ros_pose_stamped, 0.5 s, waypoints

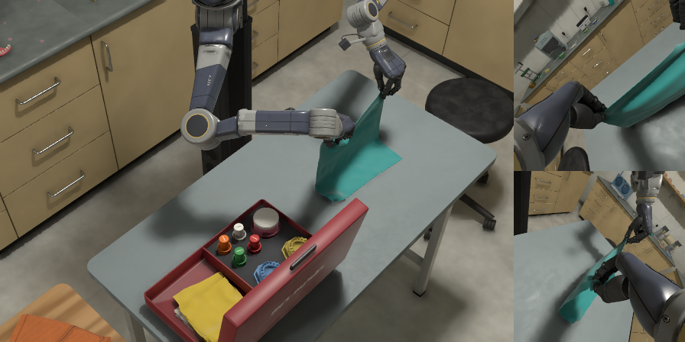R 417 -127 971, -2 9 -100, -27 96 9, 0, tips 16 43 122, 23 57 125, 6 57 125, -10 43 56, -22 42 51. L 416 119 990, 9 -1 -100, -99 10 -9, 0, tips 15 -41 125, 25 -49 125, 3 -47 125, -10 -42 56, -22 -42 51. Base. Camera 1168 -1267 2353, -45 50 -74, 74 67 0
right_pose: {position: {x: 0.4166, y: -0.1267, z: 0.9708}, orientation: {x: 0.135, y: -0.990, z: -0.047, w: 0.003}}
right_gripper: {position: 0.0000}
right_thumb: {thumb_x: 0.0159, thumb_y: 0.0434, thumb_z: 0.1221}
right_index: {index_x: 0.0235, index_y: 0.0566, index_z: 0.1248}
right_middle: {middle_x: 0.0057, middle_y: 0.0569, middle_z: 0.1252}
right_ring: {ring_x: -0.0101, ring_y: 0.0427, ring_z: 0.0556}
right_little: {little_x: -0.0218, little_y: 0.0417, little_z: 0.0510}
left_pose: {position: {x: 0.4162, y: 0.1188, z: 0.9898}, orientation: {x: -0.670, y: 0.741, z: -0.034, w: 0.028}}
left_gripper: {position: 0.0000}
left_thumb: {thumb_x: 0.0146, thumb_y: -0.0410, thumb_z: 0.1249}
left_index: {index_x: 0.0246, index_y: -0.0491, index_z: 0.1254}
left_middle: {middle_x: 0.0030, middle_y: -0.0469, middle_z: 0.1251}
left_ring: {ring_x: -0.0100, ring_y: -0.0425, ring_z: 0.0561}
left_little: {little_x: -0.0218, little_y: -0.0418, little_z: 0.0513}
base: {forward: 0.0000, left: 0.0000, turn_left: 0.000}

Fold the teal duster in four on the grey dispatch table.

right_pose: {position: {x: 0.3660, y: -0.1283, z: 0.9234}, orientation: {x: 0.133, y: -0.990, z: -0.046, w: 0.004}}
right_thumb: {thumb_x: 0.0176, thumb_y: 0.0565, thumb_z: 0.1162}
right_index: {index_x: 0.0217, index_y: 0.0474, index_z: 0.1212}
right_middle: {middle_x: 0.0057, middle_y: 0.0483, middle_z: 0.1206}
right_ring: {ring_x: -0.0106, ring_y: 0.0422, ring_z: 0.0557}
right_little: {little_x: -0.0211, little_y: 0.0409, little_z: 0.0518}
left_pose: {position: {x: 0.3654, y: 0.1189, z: 0.9399}, orientation: {x: -0.670, y: 0.741, z: -0.032, w: 0.026}}
left_thumb: {thumb_x: 0.0171, thumb_y: -0.0649, thumb_z: 0.1146}
left_index: {index_x: 0.0200, index_y: -0.0377, index_z: 0.1205}
left_middle: {middle_x: 0.0047, middle_y: -0.0364, middle_z: 0.1188}
left_ring: {ring_x: -0.0102, ring_y: -0.0428, ring_z: 0.0559}
left_little: {little_x: -0.0211, little_y: -0.0414, little_z: 0.0516}
base: {forward: -0.0001, left: -0.0005, turn_left: 0.000}
